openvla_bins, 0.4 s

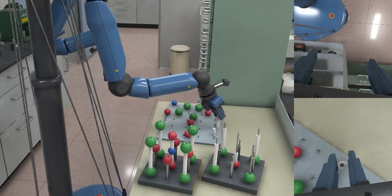R 316 73 1510, 46 66 59, 51 35 -79, 23. L -186 -116 1772, 0 91 40, 27 -39 88, 94. Base. Camera 761, 0 -91 -41

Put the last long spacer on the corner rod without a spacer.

127 128 128 128 128 128 24 128 128 128 128 128 128 255 128 128 128
